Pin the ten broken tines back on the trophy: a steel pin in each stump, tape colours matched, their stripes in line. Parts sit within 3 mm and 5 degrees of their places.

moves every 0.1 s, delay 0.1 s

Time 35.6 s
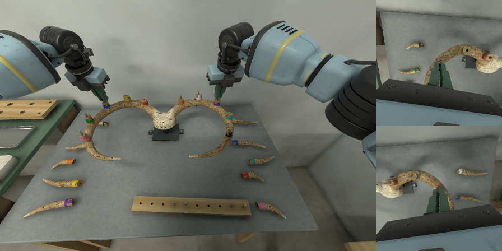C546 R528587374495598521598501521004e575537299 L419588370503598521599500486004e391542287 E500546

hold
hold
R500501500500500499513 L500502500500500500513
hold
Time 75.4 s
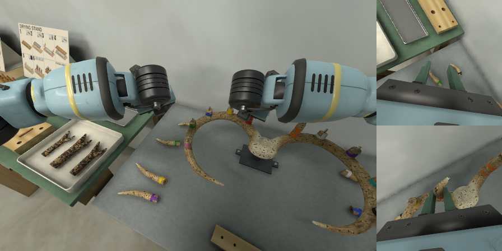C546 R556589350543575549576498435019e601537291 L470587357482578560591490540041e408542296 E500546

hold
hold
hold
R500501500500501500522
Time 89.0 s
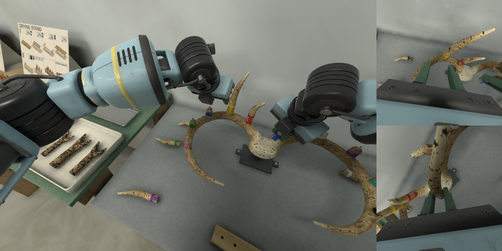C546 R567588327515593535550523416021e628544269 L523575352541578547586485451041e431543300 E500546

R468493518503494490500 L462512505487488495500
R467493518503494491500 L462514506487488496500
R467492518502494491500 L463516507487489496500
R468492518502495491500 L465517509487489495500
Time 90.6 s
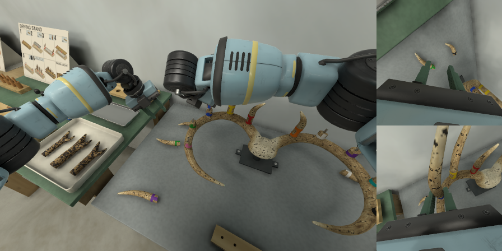C546 R519580356542573553578500438021e568532300 L470603367545589512583454532041e407558294 E500546

hold
hold
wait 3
R500500501
R501500503
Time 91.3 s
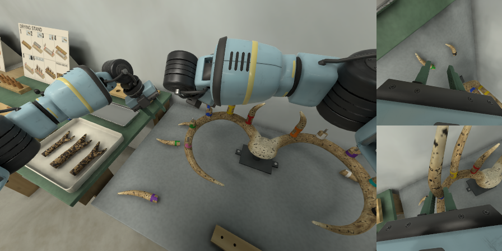C546 R519580356542573553579500438021e567532300 L470603367544589512583454533041e407559294 E500546

R502500505500501499500
R503500505
R501501504500501500500
R501503503
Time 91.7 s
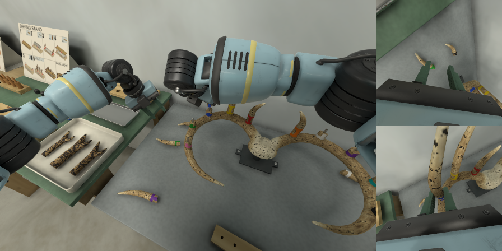C546 R519580358543573553578500437021e567532300 L470603367544589512583454533041e407559294 E500546

R500505501
R500505500
R500505500
R500505500
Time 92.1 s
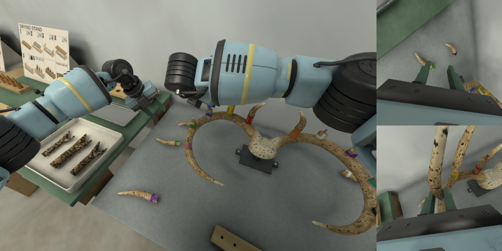C546 R519582359543573553578500437021e567533300 L470603367544589512583454533041e407559294 E500546

R500505500
R500505500
R500505500
R500506500
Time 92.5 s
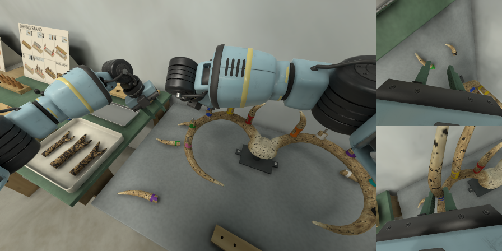C546 R519584359543573553578500437021e566534300 L470603367544589512583454533041e407559294 E500546

R500506500
R500506500
R500504500
hold
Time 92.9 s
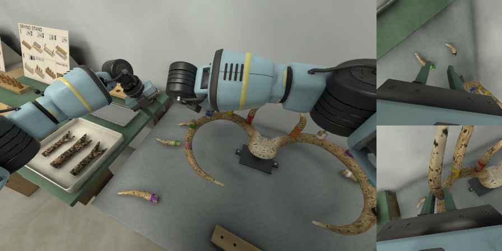C546 R519587359543573553578500437021e566536300 L470603367544589512583454533041e407559294 E500546

hold
hold
R500501500500500500520
hold
hold
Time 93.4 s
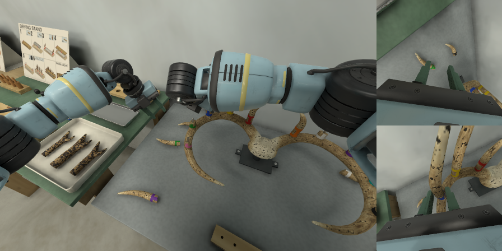C546 R519587358543573553578500437037e566536300 L470603367544589512583454533041e407559294 E500546

hold
R498495497 L500501499
R493487491 L501502498498499499500
R488479484500501501500 L501504498497497499500
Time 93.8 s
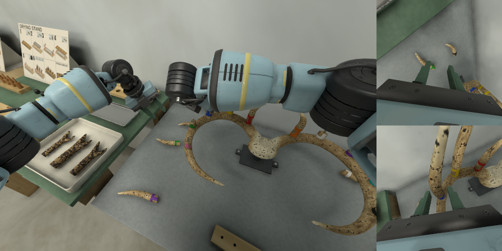C546 R519585358543573553578500437041e566535300 L470604367544589512583454533041e407559294 E500546

R486475479500503505500e495475497 L501505497496496498500
R493474475499506509500e505466494 L501506496494495498500e500501499
R508475470498509513500e522465491 L501506496493494498500e501502499
R524479468498510515500e541471488 L502506496493494498500
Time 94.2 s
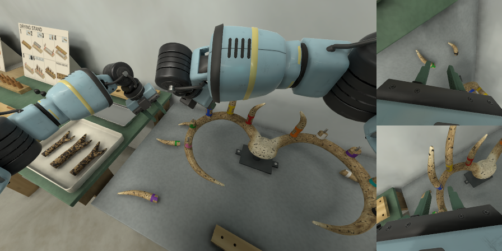C546 R515575348539577550573506432041e566526299 L471606365546588508579455542041e408560294 E500546

R538484470498510515500e554483486 L503506496493494497500
R546489473497510515500 L502506496493493497500
R550493477497510515500 L502506496493493497500
R552496480497511514500 L501506496493493497500
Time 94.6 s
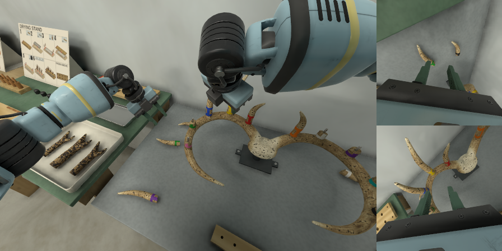C546 R531568336528586543560519422041e587518293 L471608364549587504572457554041e408561293 E500546

R553499483497511514500 L501506496493494497500
R553500486497510514500 L501506496493494497500
R554501487497510514500e554514460 L502506496493494498500
R554502488497510514500e551515455 L502506496493493498500
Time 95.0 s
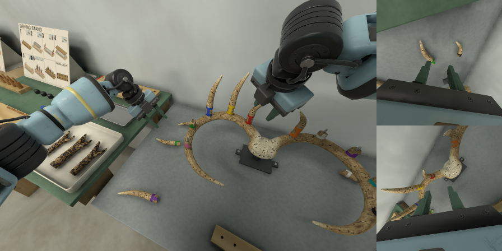C546 R553568329515592536542527413041e613523280 L472611362553585500565460565041e408563293 E500546

R554503489497510515500e544519454 L502505496493493497500
R553504490497510515500e539523453 L502505497493494497500
R553506491497511514500e534521451 L502506496493494497500
R553507492498511514500 L502506496493494497500
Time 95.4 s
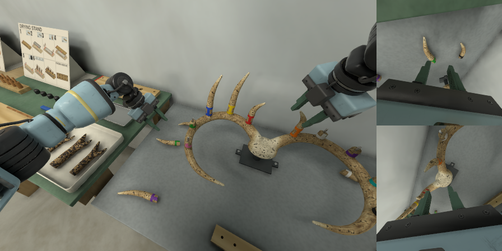C546 R579569324497595530519530407041e636533255 L473614360557582496555466576041e409566293 E500546

R552508492498511514500 L501507496492494497500
R552509492497510515500 L502506497493493497500
R551510492497510515500 L503505497493493498500
R551512493498511515500 L502505496493494498500
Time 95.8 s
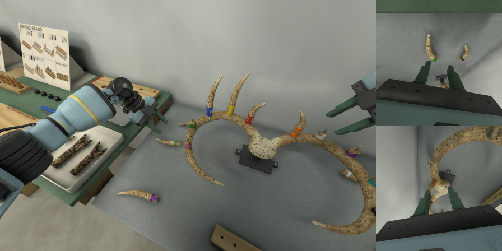C546 R599573321483594529500529404041e642538240 L474616359560580493547471583041e409567292 E500546

R550514493498511515500 L502505496493494497500
R549517493498511515500 L501506497493493497500
R547520493498512515500 L501505497493493497500
R545524494499512515500 L501505497493494497500
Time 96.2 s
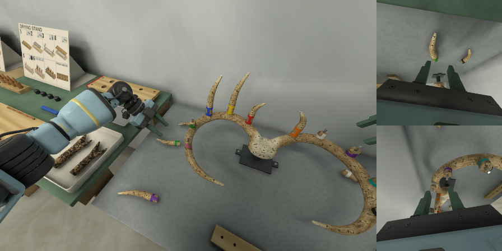C546 R623580317465589531475523406041e646542224 L474618357564576491537480591041e409570291 E500546

R543528494499512516500 L502505496493494497500
R540532494499512515500 L502505496493494497500
R536537493500511514500 L502505497493494497500
R532541493500511514500 L502506497493493497500
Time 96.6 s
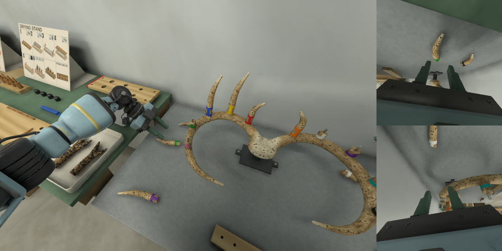C546 R640594314452579537455514412041e646543220 L475621356569572489527488595041e409572290 E500546

R528544494500510513500 L502506497493494498500
R524547495500509512500 L501506497493494498500
R521549495500509510500 L502505497494495498500
R517545495500507508500 L501506497496496498500
